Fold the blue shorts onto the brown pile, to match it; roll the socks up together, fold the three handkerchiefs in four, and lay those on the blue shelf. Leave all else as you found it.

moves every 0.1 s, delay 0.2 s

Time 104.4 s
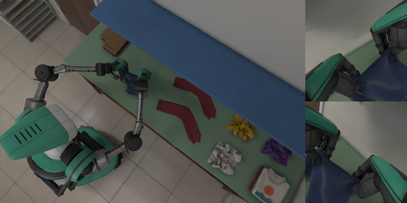C574 R479768371487597519525484596003t516529623i521547625m504546625r487548622l473549610e467769268 L453768384523597501438516423003t516471623i521452625m504452626r487452622l472451609e342737366

R488477482503502499500e507495486 L487477484503502499500
R488479482503502498500 L488479485503502499500
R488481483503502498500 L488481487503502499500
R486484485503504499500 L487484490503504499500
R483485488503505499500 L485486494503506498500
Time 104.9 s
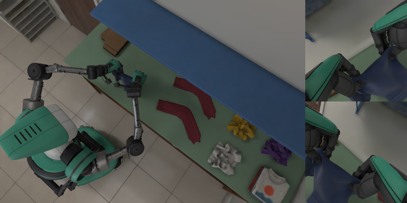C574 R472756363491596526528478593003t516529623i521547625m504547625r487548622l473549610e471767261 L447756376526596507436522426003t517471623i521452625m504452626r487452622l472451609e335732366

R477487493502506499500 L480487500502507498500
R473488498502507498500 L475489504502508499500
R471490501502507498500 L474491507502507499500e470504505
R473492502502506499500 L476493508502506499500e472503503
R479495502502504499500 L482495507501505499500
